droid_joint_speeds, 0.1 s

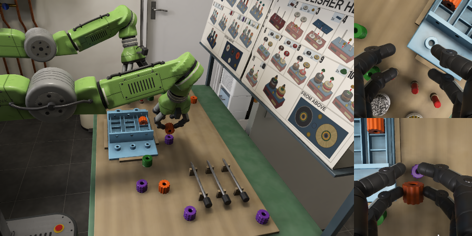R joints -5 18 60 27 70 -125 55, 611 -42 115, 1 44 -90, 100 -1 0, 14, tips 18 -16 145, 18 14 144, -18 20 146, -18 -21 146. L joints 13 -15 87 41 69 -130 73, 544 210 129, 20 -33 -92, -85 -52 0, 44, tips 18 30 147, 18 -30 147, -18 -30 146, -18 30 147. Torso joints 737. Base. Camera 424 -714 582, 25 80 -54, 97 -24 9

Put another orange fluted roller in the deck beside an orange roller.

[-0.43, -0.47, 0.45, 0.26, -0.08, -0.11, 0.49, 0.90, 0.000, 0.000, 0.000, 0.000, 0.000, 0.000, 0.000, 0.000, 0.000, 0.000, 0.000, 0.000, -0.01, 0.04, -0.07, 0.06, 0.04, -0.07, 0.06, 0.65, 0.000, 0.000, 0.000, 0.000, 0.000, 0.000, 0.000, 0.000, 0.000, 0.000, 0.000, 0.000, -0.008, 0.000, 0.000, 0.00]
